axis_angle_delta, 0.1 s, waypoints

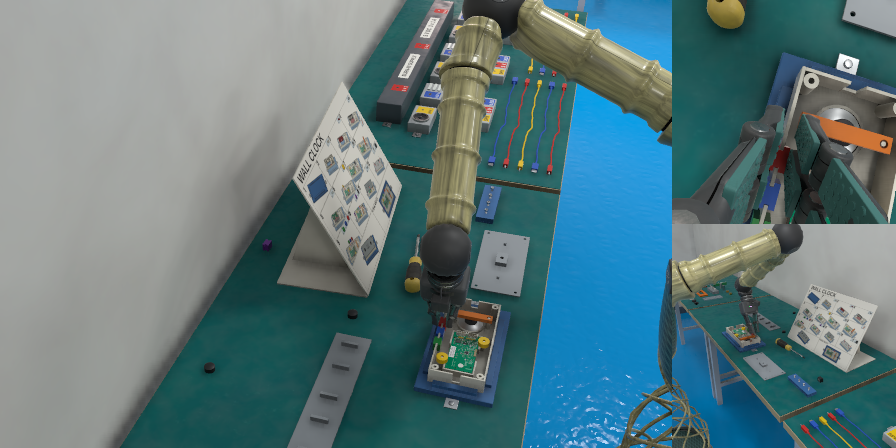R 559 -50 60, -2 -40 -92, -100 6 -1, 13. Base. Camera 496 1149 1105, 18 -79 -58, -97 -22 0

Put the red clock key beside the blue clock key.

position: 0.0 0.0 -0.1; rotation: -0.30 -0.11 -0.95 0.7; gripper: 2.2
base: 0.0 0.0 0.0
